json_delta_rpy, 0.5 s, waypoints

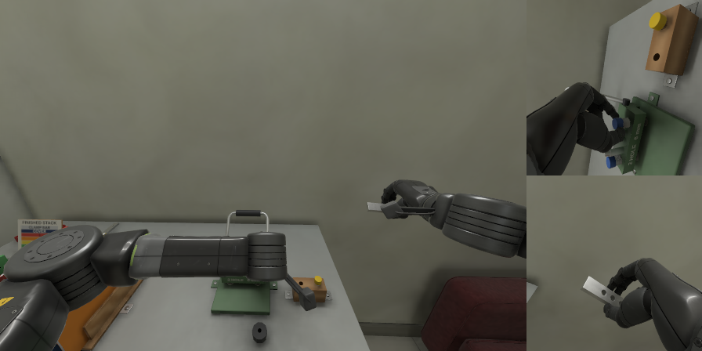R 601 -328 236, 57 -11 -81, 80 -15 58, 17, tips 14 31 124, 24 63 125, 6 64 125, -10 43 56, -22 42 51. L 551 25 80, 26 45 -85, -86 52 1, 6, tips 15 -32 124, 16 -62 125, 7 -45 64, -10 -42 57, -22 -42 51. Base. Camera 187 0 487, 93 2 -36, 2 -100 -1

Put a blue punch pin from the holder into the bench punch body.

{"right": {"position": {"x": 0.2, "y": -0.6, "z": 0.0}, "rotation": {"roll": -0.1, "pitch": 0.0, "yaw": 0.0}, "grip": 0.03, "thumb": {"thumb_x": 1.5, "thumb_y": 15.9, "thumb_z": -4.9}, "index": {"index_x": -1.1, "index_y": -7.8, "index_z": -2.5}, "middle": {"middle_x": 0.2, "middle_y": -7.2, "middle_z": -2.9}, "ring": {"ring_x": -0.4, "ring_y": -0.5, "ring_z": -0.2}, "little": {"little_x": 1.1, "little_y": -1.7, "little_z": 1.6}}, "left": {"position": {"x": -0.2, "y": 0.0, "z": -1.8}, "rotation": {"roll": -0.1, "pitch": 0.4, "yaw": 0.0}, "grip": 0.12, "thumb": {"thumb_x": -0.2, "thumb_y": 4.4, "thumb_z": 0.2}, "index": {"index_x": -0.2, "index_y": -4.0, "index_z": 0.2}, "middle": {"middle_x": 0.0, "middle_y": 0.0, "middle_z": -0.1}, "ring": {"ring_x": -0.1, "ring_y": -0.1, "ring_z": -0.2}, "little": {"little_x": 0.6, "little_y": 0.8, "little_z": 0.7}}, "base": {"forward": 0.2, "left": 0.2, "turn_left": 0.0}}
